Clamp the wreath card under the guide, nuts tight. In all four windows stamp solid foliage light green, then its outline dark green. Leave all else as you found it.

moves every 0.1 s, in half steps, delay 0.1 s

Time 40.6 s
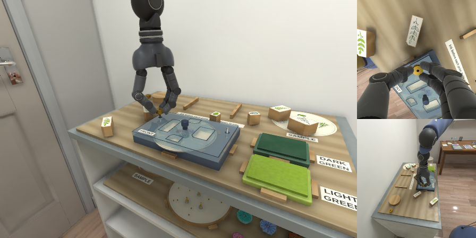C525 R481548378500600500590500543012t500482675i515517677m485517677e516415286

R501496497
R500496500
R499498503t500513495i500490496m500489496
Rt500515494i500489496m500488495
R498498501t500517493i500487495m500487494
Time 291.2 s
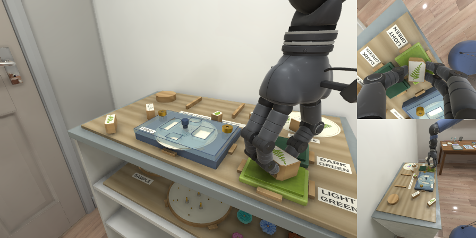C525 R542552321499600500406499467033t500472675i515528677m485528677e526422224

R496504498
R496488498
R492462503500504500500
R485436510500510500500
R468436528500522500500
R453456545500538500500
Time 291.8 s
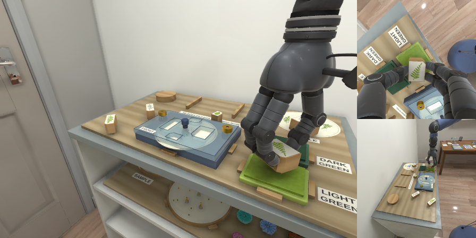C525 R540544322498600500404498472033t500472675i515528677m485528678e526420223

R437478562498552501500e512498552
R429492571498562501500e514502567
R424496577500566500500e513508572
R424496577500566500500e510510572
R427498568500560500500e508510568
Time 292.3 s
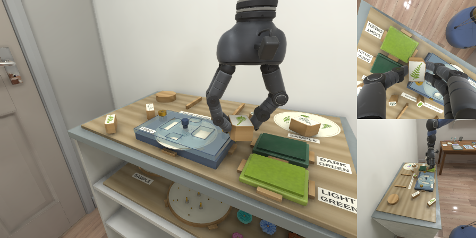C525 R526540338498600500401498517033t500472675i515528677m485528678e528420235

R436498560500552500500e506512561
R453504545500540500500e502512544
R466514532500528500500e501516535
R481520515500516500500e500516519
R490520504e500514507
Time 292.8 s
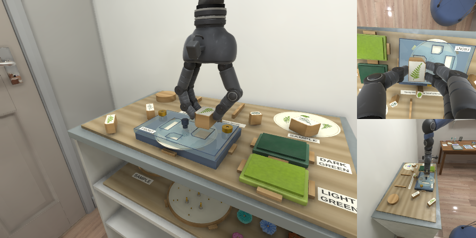C525 R512541352499600501417499556033t500472675i515528677m485528678e530422250

R497508499
hold
R497498499
hold
hold
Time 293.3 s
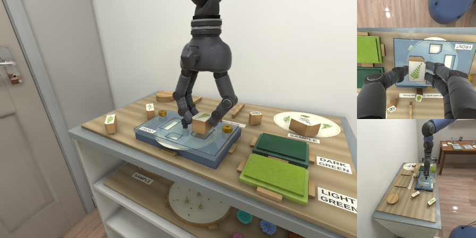C525 R511545353499600501418498558033t500472675i515528677m485528678e530424252

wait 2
R499500498503500501500
R499504498504500500500
R499504498
R496502500
R496504500
